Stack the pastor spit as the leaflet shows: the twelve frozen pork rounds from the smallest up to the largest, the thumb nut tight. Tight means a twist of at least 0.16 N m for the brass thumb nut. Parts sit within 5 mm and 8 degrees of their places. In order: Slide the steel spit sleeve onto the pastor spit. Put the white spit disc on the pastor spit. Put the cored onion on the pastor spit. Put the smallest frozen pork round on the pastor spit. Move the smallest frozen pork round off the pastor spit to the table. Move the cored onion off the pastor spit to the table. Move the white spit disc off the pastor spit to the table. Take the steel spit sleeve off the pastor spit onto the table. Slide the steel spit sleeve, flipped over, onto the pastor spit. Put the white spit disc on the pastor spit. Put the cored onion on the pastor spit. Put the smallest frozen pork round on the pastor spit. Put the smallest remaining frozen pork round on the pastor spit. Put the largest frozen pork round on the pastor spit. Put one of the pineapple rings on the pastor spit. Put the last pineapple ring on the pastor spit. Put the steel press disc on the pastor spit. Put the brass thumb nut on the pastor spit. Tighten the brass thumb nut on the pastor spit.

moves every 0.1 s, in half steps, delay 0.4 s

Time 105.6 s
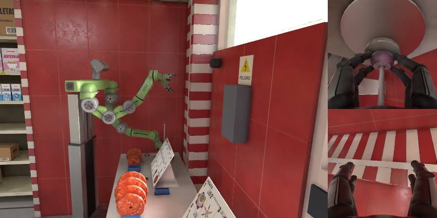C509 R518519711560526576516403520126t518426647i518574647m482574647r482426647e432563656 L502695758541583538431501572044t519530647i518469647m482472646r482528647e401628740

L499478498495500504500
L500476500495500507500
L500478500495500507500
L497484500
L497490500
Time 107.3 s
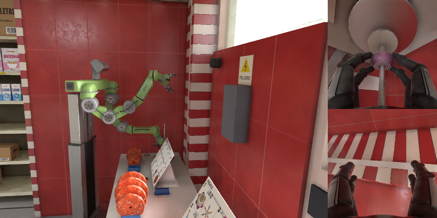C509 R518519711560526576516403520126t518426647i518574647m482574647r482426647e432563656 L502684759537586535431500572043t518529647i518470646m482473646r482527646e402625741

L499420498
L497422500
L497422500
L499422498
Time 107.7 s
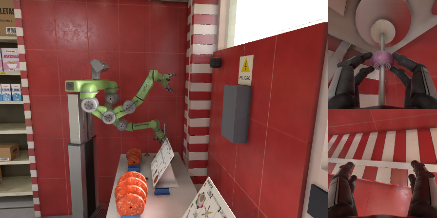C509 R518519711560526576516403520126t518426647i518574647m482574647r482426647e432563656 L502669758537586535431500572043t518529647i518470646m482473646r482527646e402621741

L499420498
L499420498
L497422500
L497422500
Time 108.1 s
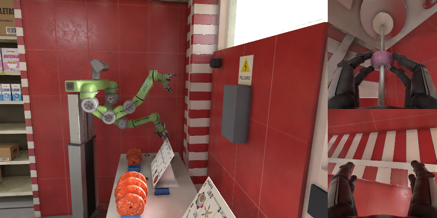C509 R518519711560526576516403520126t518426647i518574647m482574647r482426647e432563656 L502652759537586535431500572043t518529647i518470646m482473646r482527646e403617741

L497422500
L499422498
L499422498
L497426497e528470499
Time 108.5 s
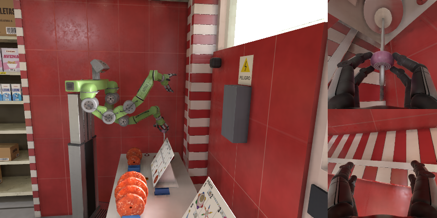C509 R518519711560526576516403520126t518426647i518574647m482574647r482426647e432563656 L502636759537586535431500572043t518529647i518470646m482473646r482527646e407611740

L497432500e531476500
L498440494e527478498
L494458471498506501500e516482491
L487480442497512503500e505494485
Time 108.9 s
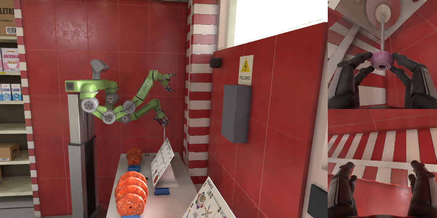C509 R518519711560526576516403520126t518426647i518574647m482574647r482426647e432563656 L502620759537586535431500572043t518529647i518470646m482473646r482527646e411603740

Re502498499 L473508423497516503500i501515497m501511498r501488497e486514480
L461530412497518503500
L454548413497518503500i501515497m501511498r501488497
L452556417497518503500i501515497m501512497r501488497
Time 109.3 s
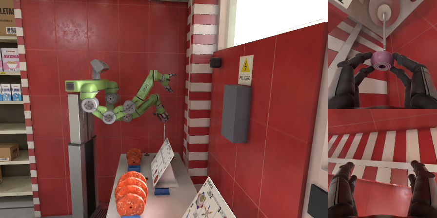C509 R518519711560526576516403520126t518426647i518574647m482574647r482426647e432563656 L502609755537587533433500574043t518529647i518470646m482473646r482527646e415599739

L455564420497518503500
L458568423497518503500
L459572425498520501500
L460574426498520501500i501515497m501512497r501488497
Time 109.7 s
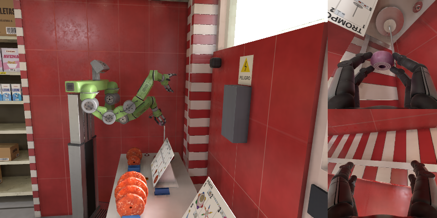C509 R518519711560526576516403520126t518426647i518574647m482574647r482426647e432562656 L494616737540588527443501582043t518529647i518470647m482473646r482527646e409604735

L462574428498520501500i501515496m501512497r501488497
L462574428500520500500i501515496m501512497r501488497
L463576429500520500500i501515496m501512497r501488497
L465578432500520500500i501515496m501512497r501488497
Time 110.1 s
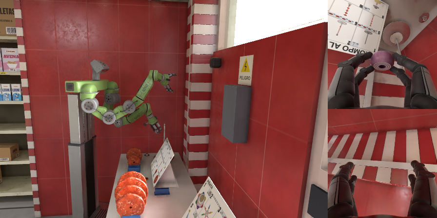C509 R518519711560526576516403520126t518426647i518574647m482574647r482426647e432563656 L486631720542588520455501589043t518529647i518470647m482473646r482527646e398611734

L468580432499520498500i501515497m501512497r501488497
L470582434499522498500i501515497m501512497r501488497
L469582437499524498500i501515496m501512497r501488497
L472584437500524497500i501515496m501512497r501488497
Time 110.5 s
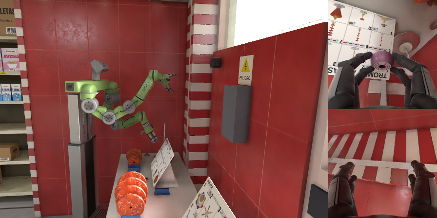C509 R518519711560526576516403520126t518426647i518574647m482574647r482426647e432563656 L478648705544588514468501595043t518529647i518470647m482473646r482527646e390618735

L474586438500524497500i501515496m501512497r501488497
L475588440499524498500i502515496m501512497r501488497
L476588444499526498500i502515496m502512497r502488497
L475586450500526497500i502515496m502512497r502488497
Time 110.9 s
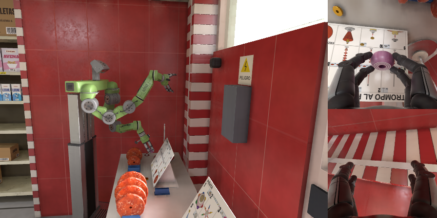C509 R518519711560526576516403520126t518426647i518574647m482574647r482426647e432563656 L473663692547588508482500598043t518529647i518470647m482473646r482527646e386624736

L475576458500524497500i502515496m502512497r502488497
L475562468499520498500i502515496m502512497r502488497
L479542481497514500500i502515496m502512497r502488497
L485522492i502515496m502512497r502488497
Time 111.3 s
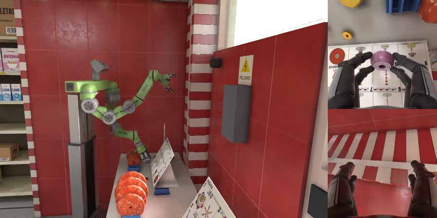C509 R518519711560526576516403520126t518426647i518574647m482574647r482426647e432563656 L468685678549587500502499600043t518529647i518470647m482473646r482527646e385628735

L490510498i502515496m502512497r502488497
L497502500500502500500i502515496m502512497r502488497
Li502515496m502512497r502488497
Li502515496m502512497r502488497
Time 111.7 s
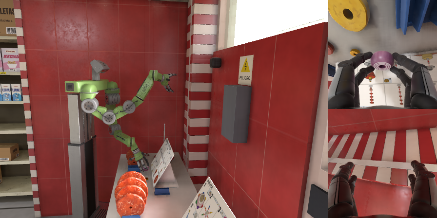C509 R518519711560526576516403520126t518426647i518574647m482574647r482426647e432563656 L463696672549587494514499599043t518529647i518470647m482473646r482527646e384631735

L499500498i502515496m502512497r502488497
L497506500i502515496m502512497r502488497
L497516500i502515496m502512497r502488497
L497524500i502515496m502512497r502488497
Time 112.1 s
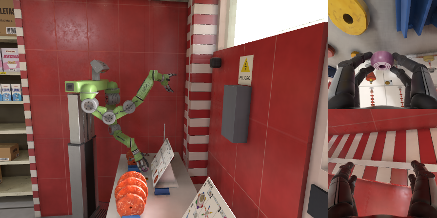C509 R518519711560526576516403520126t518426647i518574647m482574647r482426647e432563656 L463698672549587493515500599043t518529647i518470647m482473646r482527646e384632736

L497528500i502515496m502512497r502488497
L497524500i502515496m502512497r502488497
L498518501i502515496m502512497r502488497
L498512501i502515496m502512497r502488497
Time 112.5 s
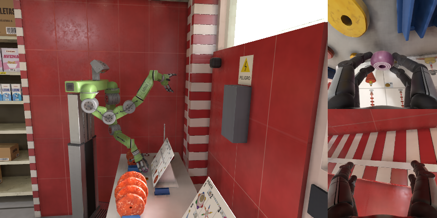C509 R518519711560526576516403520126t518426647i518574647m482574647r482426647e432563656 L463700671549587493515500599043t518529647i518470647m482473646r482527646e384632735

Li502515496m502512497r502488497
L499500498i502515496m502512497r502488497
L497500500t500493499i502511498m502509498r502491498
Lt500498499i501504499m501503499r501497499
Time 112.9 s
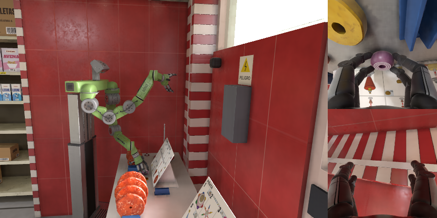C509 R518519711560526576516403520126t518426647i518574647m482574647r482426647e432563656 L463705671549587493515500599043t518529647i518470647m482473646r482527646e385633735

Lt500501500i500499500m500499500r500501500
Lt500501500i500499500r500501500
Lt500501500i500498500m500498500r500501500
Lt500502500i500497500m500497500r500502500
Lt500505500i500494500m500492500r500507500
Lt500508500i500491500m500491500r500510500
Lt500505500i500491500r500508500
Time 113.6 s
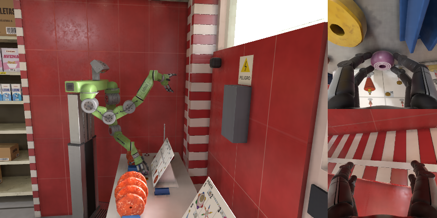C509 R518519711560526576516403520126t518426647i518574647m482574647r482426647e432563656 L462706672549587493515500599046t519531647i518469647m482472646r482529646e385633735

Lt500501500i500493500r500503500
hold
hold
Li500499500
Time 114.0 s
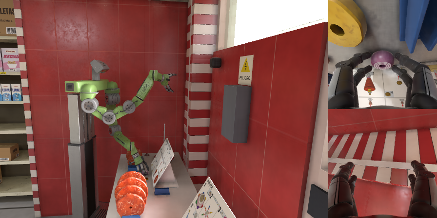C509 R518519711560526576516403520126t518426647i518574647m482574647r482426647e432563656 L462706672549587493515500599056t519537647i518465647m482466646r482535646e385633735

hold
Li500501500
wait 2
L497488500i500502500
L493474501
L487452503500498500500i500503500
L482432507502496499500t500503500i500499500m500497500r500503500
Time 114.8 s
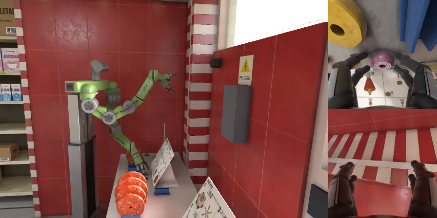C509 R518519711560526576516403520126t518426647i518574647m482574647r482426647e432563656 L462706671549587493515500599063t519538647i518459646m482462646r482538646e385633735

L484416521500494497500t500509500i500493500m500491500r500509500
L489412539500490497500t500514500i500487500m500486500r500514500
L498418559502486496500t500516500i500483500m500483500r500517500
L508426577503484497500t500513500i500486500m500486500r500514500
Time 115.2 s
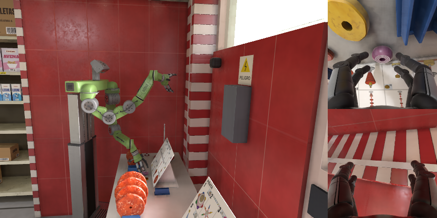C509 R518519711560526576516403520126t518426647i518574647m482574647r482426647e432563656 L461698672549587493514500599061t519538647i518461647m482462646r482538646e384632736

L515436588503482497500
L521446592503482495500
L525456597503480495500
L529464602503480495500
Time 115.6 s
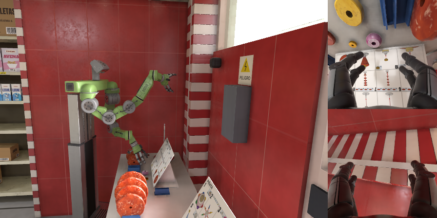C509 R518519711560526576516403520126t518426647i518574647m482574647r482426647e432563656 L459683680551586496508500600087t519552647i518449647m482449647r482551647e379629742

L533470600503478495500
L536476601503478495500
L538484602505476493500
L540492602505474493500
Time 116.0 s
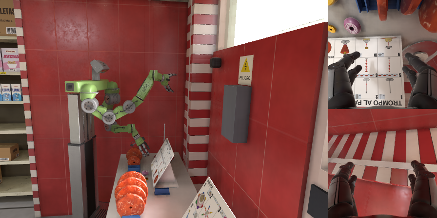C509 R518519711560526576516403520126t518426647i518574647m482574647r482426647e432563656 L463671699553585503496499600102t519559647i518441647m482441647r482559647e373626748

L546500600503472492500
L548508596503468492500
L550518586505466490500
L553530574505464490500
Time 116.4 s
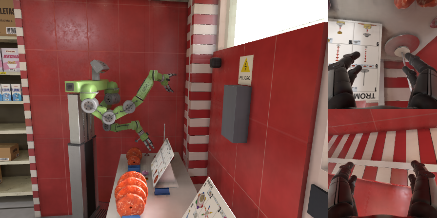C509 R518519711560526576516403520126t518426647i518574647m482574647r482426647e432563656 L472666724555582514478498598102t519559647i518441647m482441647r482559647e369625747

L551544554505462490500
L547554533505462490500
L543558519503468492500
L536558511502474493500
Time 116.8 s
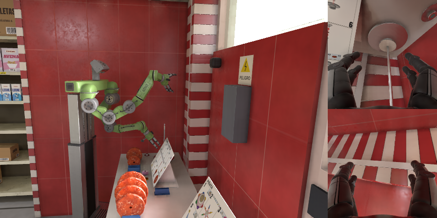C509 R518519711560526576516403520126t518426647i518574647m482574647r482426647e432563656 L483669743554579528456498590102t519559647i518441647m482441647r482559647e373627744

L523542509500482494500
L514524507502492496500
L504510505
hold
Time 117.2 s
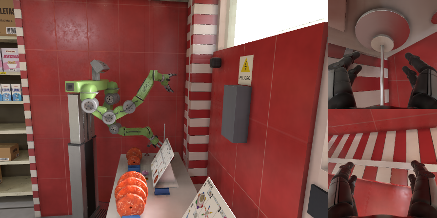C509 R518519711560526576516403520126t518426647i518574647m482574647r482426647e432563656 L493681751549575543435499576102t519559647i518441647m482441647r482559647e385630741

L497498500500498500500
hold
L499498498500500500500
L500500500
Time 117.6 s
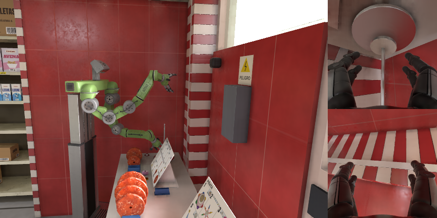C509 R518519711560526576516403520126t518426647i518574647m482574647r482426647e432563656 L496685752548574547431500572102t519559647i518441647m482441647r482559647e391631739

L504508505503500497500
L509518511507500496500
L516528515516500494500
L517536520522502492500
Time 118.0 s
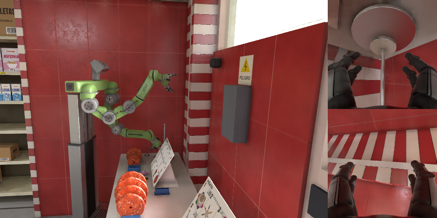C509 R518519711560526576516403520126t518426647i518574647m482574647r482426647e432563656 L496685752548574547430500572102t519559647i518441647m482441647r482559647e391631739

L518534518518502493500
L517530517
L515524514
L510520512t500497500i500502500m500503500r500497500
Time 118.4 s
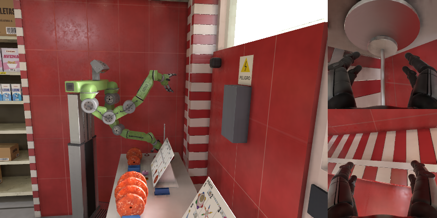C509 R518519711560526576516403520126t518426647i518574647m482574647r482426647e432563656 L498689754550570551430497572102t519559647i518441647m482441647r482559647e393632739

L507512508t500491500i500508500m500509500r500492500
L504506505t500488500i500512500m500512500r500488500
L500502503i500512500m500512500r500488500
Lt500504500i500501500m500501500r500499500
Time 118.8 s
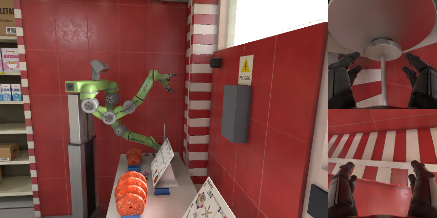C509 R518519711560526576516403520126t518426647i518574647m482574647r482426647e432563656 L503697759552564556431493572102t519559647i518441647m482441647r482559647e397633738

Lt500499501i500508501m500506501r500495501
Lt500492500i500516500m500513500r500487500
Lt500487500i500521499m500519499r500482499
Li500520499m500514499
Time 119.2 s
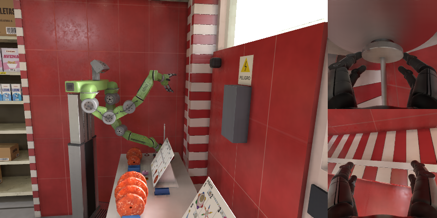C509 R518519711560526576516403520126t518426647i518574647m482574647r482426647e432563656 L504698760552564556431493572087t519552647i518449647m482453647r482547647e399633738

Lt500480498i500529496m500516496r500484496
Lr500488497
L497500500t500483499i500525497m500504499r500496499
Lt500487500i500520499m500494502r500506502
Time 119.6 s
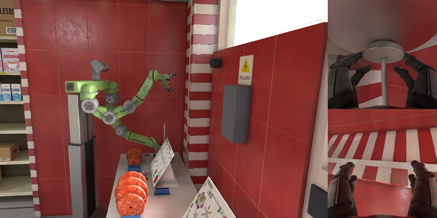C509 R518519711560526576516403520126t518426647i518574647m482574647r482426647e432563656 L504698760552564556431494572084t519551647i518451647m482467646r482534646e399633738

L499496498t500489499i500517499m500489502r500510502
L499492498497500500500t500491500i500515500m500489502r500511502
L498486501491500502500t500492500i500513500m500491501r500509501
L498480501487500506500t500493501i500512500
